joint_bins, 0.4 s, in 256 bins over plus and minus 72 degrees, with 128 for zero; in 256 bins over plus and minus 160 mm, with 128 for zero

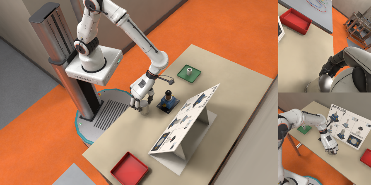R joints 7 23 112 -59 81 113, 490 -182 75, -1 0 -100, -55 -84 1, 44, tips 22 34 176, 34 99 178, 9 99 178, -14 61 79, -31 59 72. Torso joints 546. Base. Camera 809 -790 1103, -29 53 -80, 92 38 -9

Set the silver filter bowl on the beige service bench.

128 128 128 128 128 128 80 127 111 132 129 136 130 128 135 130 128 128 128 128 128 128 128 128 128 128
